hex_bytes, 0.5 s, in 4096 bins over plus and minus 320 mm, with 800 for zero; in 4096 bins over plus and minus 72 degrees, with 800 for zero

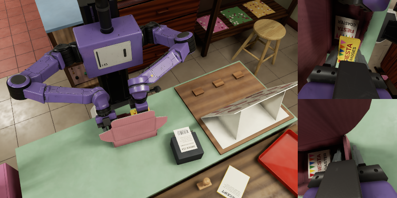R -178 995 478, 25 76 -59, -95 9 -29, 34. L -44 907 560, 0 100 1, -30 -1 95, 53. Base. Camera 1031, 0 82 58, 100 1 0

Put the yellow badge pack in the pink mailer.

800800800800800800A3E8887CD9F180080080075D800800800
